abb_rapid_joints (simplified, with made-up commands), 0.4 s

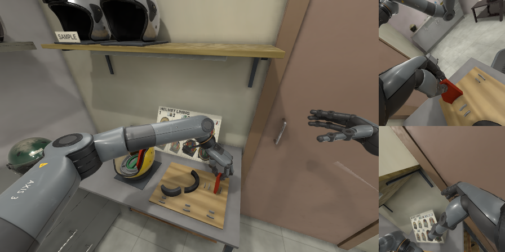R joints -9 38 47 131 89 -63 57, 477 -394 382, 46 86 -23, 89 -45 10, 96, tips 17 -13 122, 29 106 123, 6 107 125, -18 107 121. L joints 81 29 -73 84 119 -64 -58, 492 -131 141, -3 -5 -100, 51 86 -6, 7, tips 16 -36 123, 25 -58 125, 6 -60 124, -13 -40 61. Torso joints 584. Base. Camera 139 -3 613, 83 -2 -55, -2 -100 0
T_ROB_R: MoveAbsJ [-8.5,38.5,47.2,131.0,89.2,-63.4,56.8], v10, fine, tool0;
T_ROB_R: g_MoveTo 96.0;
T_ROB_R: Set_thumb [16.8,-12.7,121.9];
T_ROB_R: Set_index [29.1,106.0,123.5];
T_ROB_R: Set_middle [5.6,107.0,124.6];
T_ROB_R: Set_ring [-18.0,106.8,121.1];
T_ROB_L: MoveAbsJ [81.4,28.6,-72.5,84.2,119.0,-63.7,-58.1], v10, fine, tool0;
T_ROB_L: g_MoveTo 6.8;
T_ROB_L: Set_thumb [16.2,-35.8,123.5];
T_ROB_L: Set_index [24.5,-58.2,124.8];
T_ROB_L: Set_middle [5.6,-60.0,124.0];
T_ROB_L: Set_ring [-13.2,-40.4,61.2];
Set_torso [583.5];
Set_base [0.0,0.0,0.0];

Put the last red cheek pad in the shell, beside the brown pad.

T_ROB_R: MoveAbsJ [-8.6,38.4,47.2,131.0,89.2,-63.4,56.8], v10, fine, tool0;
T_ROB_L: MoveAbsJ [83.7,46.8,-77.3,103.7,113.3,-49.9,-35.4], v200, fine, tool0;
T_ROB_L: g_MoveTo 0.0;
T_ROB_L: Set_thumb [18.7,-51.7,118.0];
T_ROB_L: Set_index [23.6,-50.3,122.0];
T_ROB_L: Set_middle [5.6,-53.7,121.7];
T_ROB_L: Set_ring [-13.2,-41.4,57.8];
